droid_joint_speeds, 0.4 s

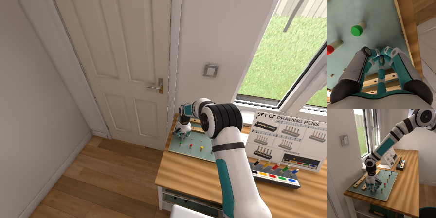R joints -23 55 79 0 46 15, 639 252 24, 0 0 -100, 99 15 0, 10, tips 0 -12 147, 11 -4 147, 8 11 147, -8 11 147, -12 -4 147. Torso joints 693. Base. Camera 23 212 844, 70 21 -68, 28 -96 0

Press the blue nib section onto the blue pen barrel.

[0.00, -0.10, 0.04, 0.00, 0.06, 0.00, 1.00, 0.000, 0.002, -0.002, -0.004, 0.003, -0.002, -0.003, -0.004, -0.003, 0.002, -0.002, -0.002, 0.003, 0.001, -0.003, 0.000, 0.000, 0.000, 0.000]
